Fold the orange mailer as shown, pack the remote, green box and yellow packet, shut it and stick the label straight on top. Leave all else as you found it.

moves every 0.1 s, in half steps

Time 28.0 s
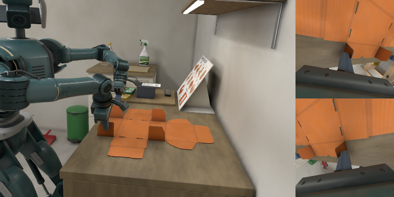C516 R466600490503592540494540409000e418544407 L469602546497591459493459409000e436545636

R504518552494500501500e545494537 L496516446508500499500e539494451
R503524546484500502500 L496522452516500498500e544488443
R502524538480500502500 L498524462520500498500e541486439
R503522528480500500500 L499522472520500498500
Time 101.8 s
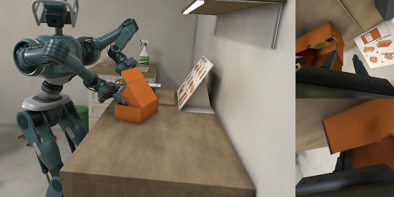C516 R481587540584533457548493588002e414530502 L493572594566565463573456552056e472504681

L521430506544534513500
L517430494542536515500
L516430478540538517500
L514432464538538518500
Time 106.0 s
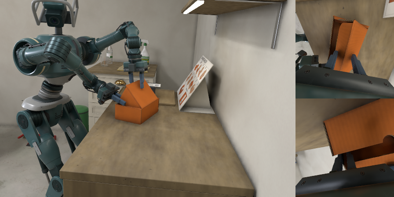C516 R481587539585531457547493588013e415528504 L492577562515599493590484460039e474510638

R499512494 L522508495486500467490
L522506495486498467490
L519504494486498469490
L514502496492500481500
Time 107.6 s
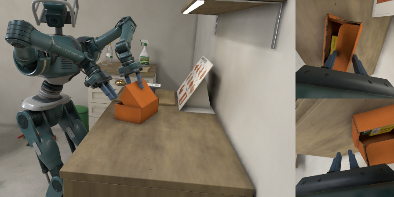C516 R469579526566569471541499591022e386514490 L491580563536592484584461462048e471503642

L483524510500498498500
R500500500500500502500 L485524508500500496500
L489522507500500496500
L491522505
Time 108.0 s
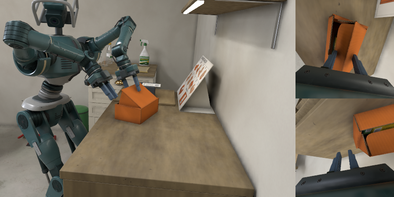C516 R469578525565571472541500591022e385515490 L488584564539591483583458463048e470503642

L491520505500498504512
L489518507506500515500e508510497
L485516508511500525500
L490510503510500521500
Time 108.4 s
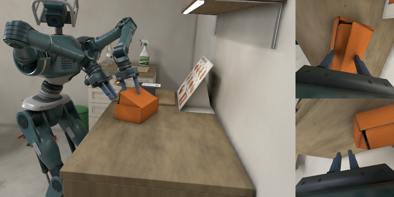C516 R469578525565571471541500591022e385515490 L486587566529595487587468461061e472504642

hold
hold
L498504500
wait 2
L487510506506500513509
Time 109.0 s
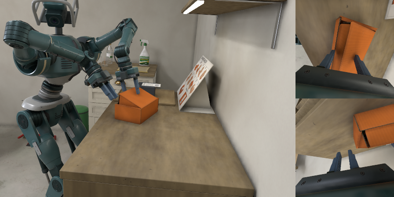C516 R469578525565571471541500591022e385515490 L486587566527596488587470461061e472505641

L477516509511500525500
L481520508511500529500
L489522505511500525500
L496526502508500519500
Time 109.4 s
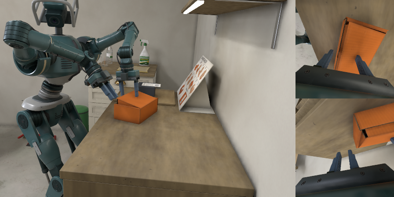C516 R469578525565571471541500591022e385515490 L482590567511599495591488460070e475511641

L498528502508500513500
L500520500
L500510500
hold
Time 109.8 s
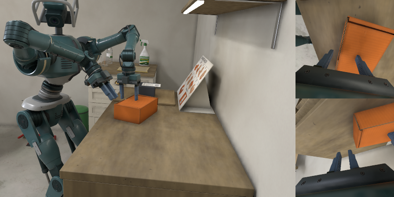C516 R469578525565571471541500591022e385515490 L482593567505600498591494460070e476514639

hold
L502450502500498502476
L505404506500494502500
L515402522496472504500e486454536
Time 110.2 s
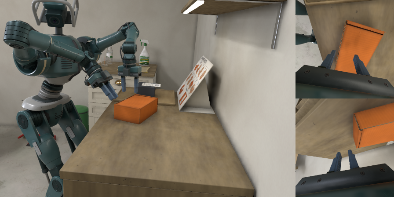C516 R469578525565571471541500591022e385515490 L482581568504600498593495463052e475510641

L523442544495446509500
L532472555495432513500
L532488555495432513500
L530494555497432512500
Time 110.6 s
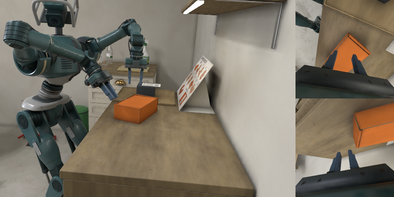C516 R469578525565571471541500591022e385515490 L489575579498600495600503510046e475506652

L530494555500430514500
L532494555500430514500
L532494555500432514500e497494545
L532494555502432516500e495494543
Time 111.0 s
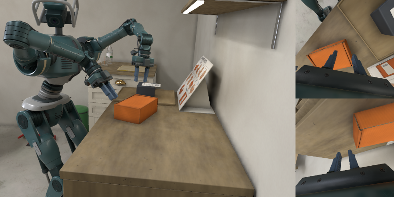C516 R469579525565571471541500591022e385515490 L495574591491599492582512556046e475505663

L532494555504432516500e497498541
L532496555506432515500e505514546
L530494555506432515500e507520545
L530494555506432517500e507526545
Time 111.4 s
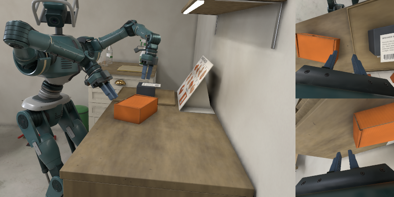C516 R469578525565571471541500591022e385515490 L502573602484598489543517589046e476507673

L530494555508434517500e502520538
L532494555510434517500e504522534
L532494555510434519500e504522532
L530494555512434519500e501518528
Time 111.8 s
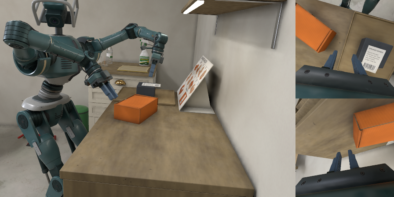C516 R469578525565571471541500591022e385515490 L508572614477596486494513599046e476512681

L530496555512434521500e503522526
L530496553514434520500e502518520
L530496553514434520500
L530500553516436520500e502514514
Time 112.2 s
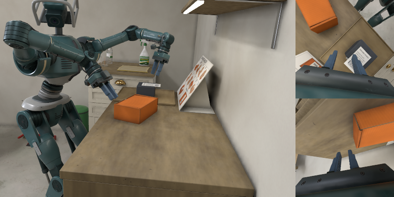C516 R469578525565571471541500591022e385515490 L515571625470594483448499585046e476515685

L530504555519436522500e505522511
L530512553519436522500
L528518551521436522500
L526520551521438522500
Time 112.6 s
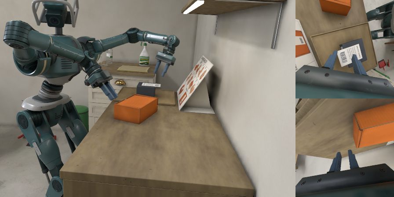C516 R469578525565571471541500591022e385515490 L521573636464591480417478552046e477519687

L526524551523438524500
L526526549523438524500e512530497
L525526545521444522500
L516516530514464515500
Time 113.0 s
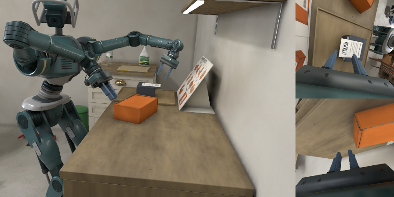C516 R469579525565571471541500591022e385515490 L526579646458588477409459510046e479525687

L505506511
hold
hold
hold
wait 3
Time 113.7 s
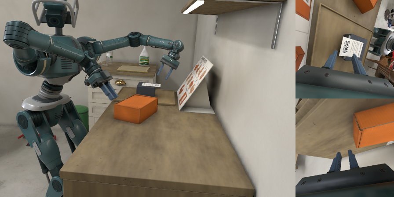C516 R469578525565571471541500591022e385515490 L526579647457588478410458507046e480525686

hold
L489520493
L479540488
L474550487
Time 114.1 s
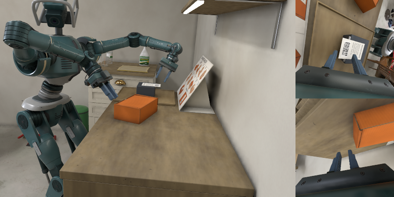C516 R469578525565571471541500591022e385515490 L523584645457588478410458507046e479526688

L477546489e500522520
L483534492e500520516
L489520495e499512510
L492506497
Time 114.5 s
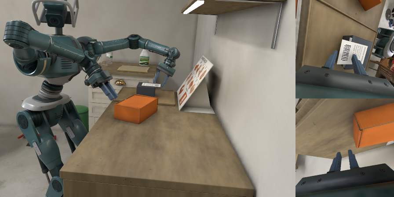C516 R469579525565571471541500591022e385515490 L520590644458588478410458507046e479529692

L488496499
L488486501
R500500500 L488480503
L490476501
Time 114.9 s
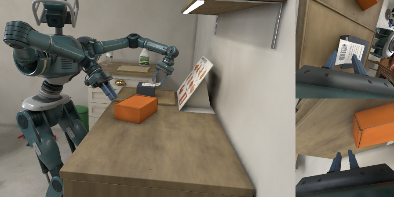C516 R469579525565571471541500591022e385515490 L518587644458588477409458507046e477528694

L496478500
L500486500
hold
hold
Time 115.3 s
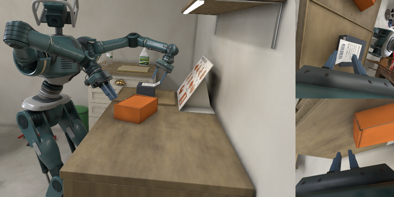C516 R469579525565571471541500591022e385515490 L517585644458588477409458507046e477527694

L500500500500502500460
L500500500500502500460
L500500500500500500460
L500500500500500500465
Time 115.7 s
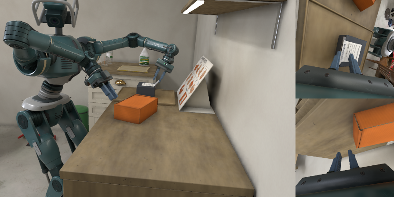C516 R469579525565571471541500591022e385515490 L517585644457588478410458508021e477527694

hold
hold
hold
hold
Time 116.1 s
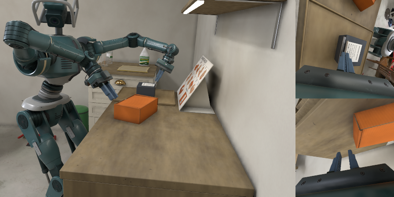C516 R469579525565571471541500591022e385515490 L517585644458588478410458508000e477527694

hold
hold
L498488500
L496476500
L490464501
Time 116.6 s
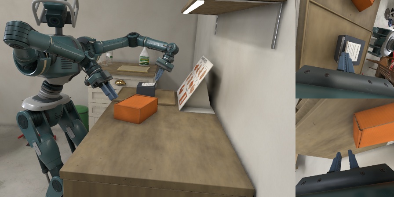C516 R469579525565571471541500591022e385515490 L517582644458588478410458508000e477526694

L486460502
L480450502
L474442503
L472430503
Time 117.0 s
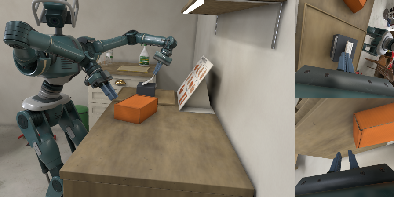C516 R469579525565571471541500591022e385515490 L513572644458588478409458508000e474523698

L476428501
L486452500
L494482501
hold
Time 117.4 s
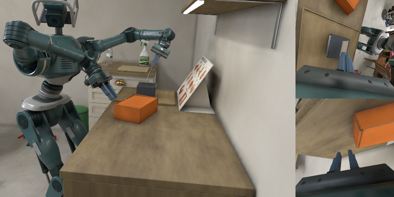C516 R469579525565571471541500591022e385515490 L510562644458588478409458508000e472520699

hold
R506496499506498503478 L495500476492522487500
R512494501515496508500 L491498453485544474500
R516492498519496510500 L487498439484556466500e501486490
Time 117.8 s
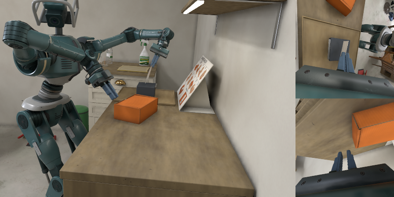C516 R470578525563574476539497592010e384515489 L509562640462590479409467524000e472519698

R516492498519494508500 L487498441484556466500e499484490
R516492500517494508500 L487498441484558466500
R516494500517496508500 L487498443486558467500
R516494500517496510500 L487498443490558467500
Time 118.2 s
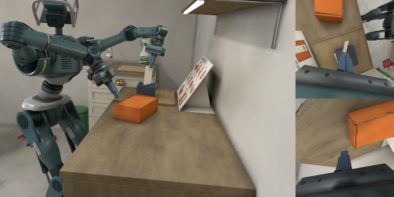C516 R473577525558580488537487592000e382516488 L506562628478596482422494562000e472517696

R516494500517496510500 L487500441492558469500
R516494500517494508500 L487498441494560468500
R516494500517494508500 L487498441498560468500
R516494498519496510500 L487500443501560470500
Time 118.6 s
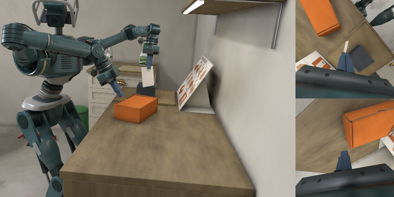C516 R477575525553585501534478591000e383517488 L504561615493599485456511589000e474514690

R516494498519496510500 L485500443503560470500
R516494500517496510500 L487498443505560469500e504480461
R516494500517494508500 L487496441507560471500e503478457
R516494500517494508500 L487498441509560471500e505482453
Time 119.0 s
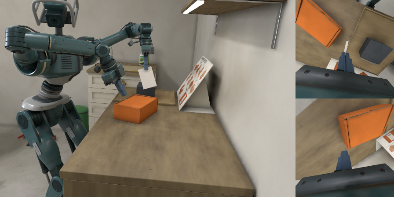C516 R480574525546588514533468589000e386520488 L501561603509599488501512599000e475511682

R516494498517496510500 L487500441511560473500e504484451
R516494500517496510500 L487500443515560472500
R516494500517496508500 L487498443517558472500
R514494500517496508500 L485500443519558472500
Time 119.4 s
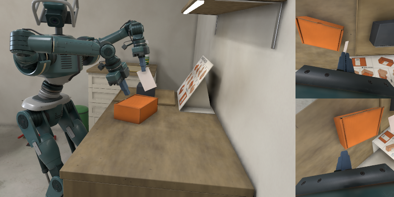C516 R483573525539588527532459586000e390522489 L499561591524597491545498589000e476507670

R516494500517496510500 L487500443521558473500
R516494500517496510500 L487502443523558473500
R516496500517494508500 L487504443525556475500
R516498502517494508500 L487506443527556475500
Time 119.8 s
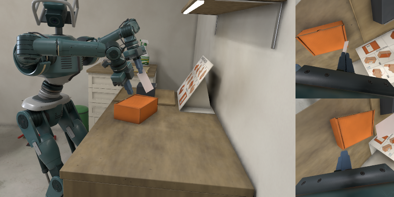C516 R487571526532586539532451581000e395525490 L496561579539592493574473561000e475505657

R519498506517496510500 L487508443531554474500e482488430
R521502512517496510500 L487508443533554474500e478488428
R522506518515496508500 L487508443533552476500e476492428
R519512524509498505500 L487510443535552476500
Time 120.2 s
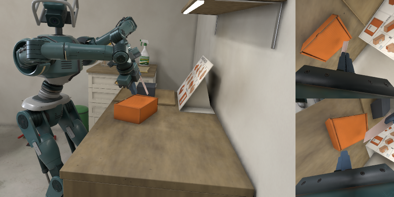C516 R491572528524583551533444576000e402529493 L493563567553585496584449520000e471503642

R517516528504500502500 L487510443540550477500
R513520529 L487510443542548477500
R513520527 L488510447538544478500
R508512517 L492506467524530485500
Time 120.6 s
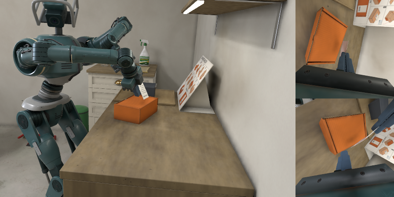C516 R494575534524582552534442575000e406531495 L491565555565576499573436475000e465504627

R503504508500500500500
hold
R500500500 L500500500
L500504500
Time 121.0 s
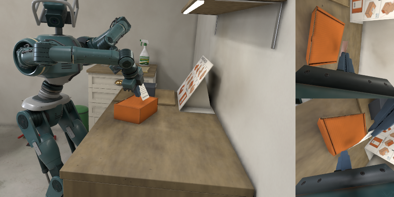C516 R494576535524582552534442575000e407531496 L490565554567574498570436469000e464504626

L500524500
R502500502500498500500 L498546502
R505506507 L487550506498500496500
R510512519 L475540511497500492500
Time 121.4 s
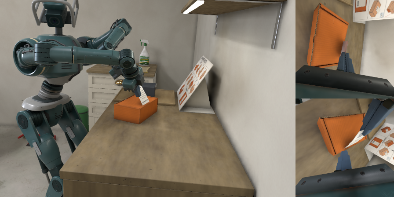C516 R495576535523582553533442575000e407531496 L489572554568573498569435469000e465507625

R517522540 L469536514495500491500
R525530556 L471540513495500489500
R527536559 L477546511494500487500
R524536552e531506527 L483546508494500487500
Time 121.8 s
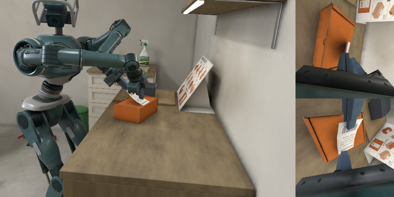C516 R499582545523582553533443575000e413533500 L484581557574567495564428472000e464508622

R514534537e520506518 L488538503495500489500
R508528521 L494530503495500491500
R503524508 L498522502
R500520502 L500516500
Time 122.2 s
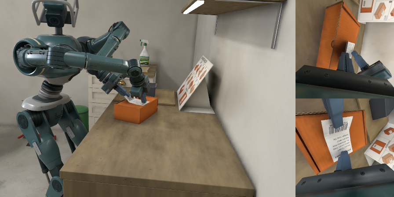C516 R501588551523582553533442575000e416535503 L482588557578562493559423474000e463511618

R500512500
hold
hold
L500500500500500500510
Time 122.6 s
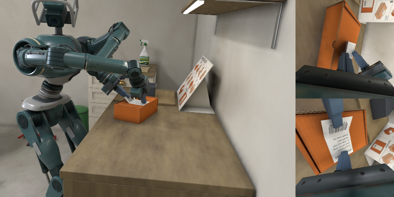C516 R501589551524581553533442575000e416536503 L482588557578562493559423474000e463511618

L496498500500500500509
L476488503
L456478505
L464482502
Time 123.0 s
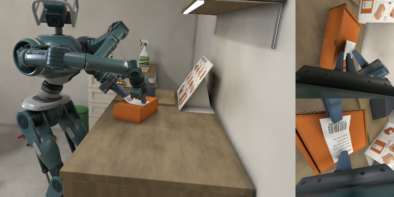C516 R501588551524581553533442575000e416536503 L477586558578562493558423474008e462510617

hold
hold
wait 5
L502502500
hold
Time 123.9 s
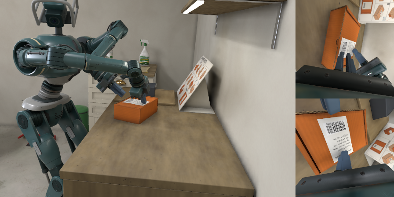C516 R501588551524581553533442575000e416536503 L476585558578562493559423474008e461509617

hold
hold
L535494506
L570492510
L585506500e523506526
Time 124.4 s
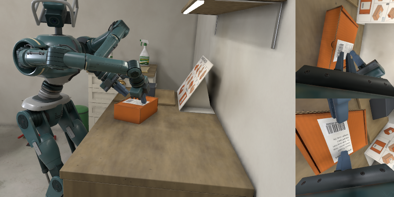C516 R501588551524581553533442575000e416536503 L482584559578562493559423474008e464509620

L573526484e517522504
L546530483e509524493
L515524494
L483514508
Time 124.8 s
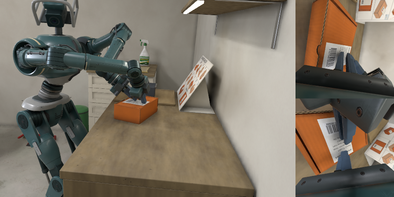C516 R501588551524581553533442575000e416536503 L493589557578562493559423474008e466513620

L460508517
L448508522
L450508522
L466508516
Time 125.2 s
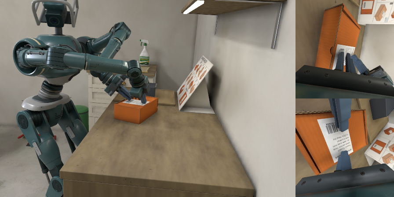C516 R501589551524581553533442575000e416536503 L484590561579561493558422474007e465511620

hold
hold
hold
R495472489 L485470512500500502500
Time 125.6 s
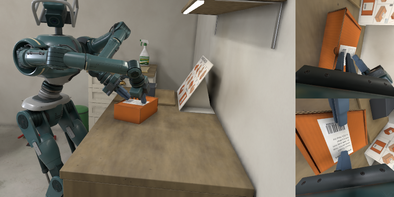C516 R501589551524581553533442575000e416536503 L483590561579561493558422474007e464511619

R487436475500500500540 L477434527500500500540
R471416459502500498540 L475420547500500498540
R456426449502500500540 L475432565500500500540
R451436439500500500540 L478440573500500502540
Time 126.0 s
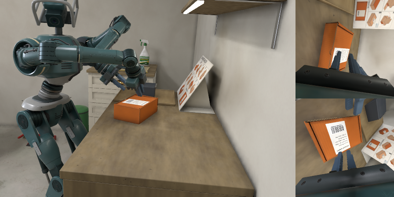C516 R496575543524581553533442574018e409530498 L478577570579561492558422474028e464501629

R449440439500500500540 L480440575500498500532e492448573
R447440440500500500533 L479440577e489452576
R449446443 L480444571e490460574
R470466463 L487464546e494476549
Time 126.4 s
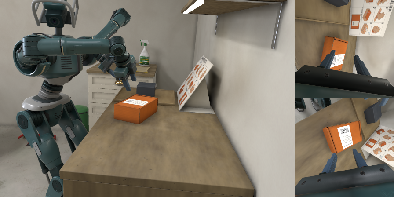C516 R485562530525581553533442574054e397525491 L473564586579561492557422475060e462491645

R488488487
hold
hold
hold
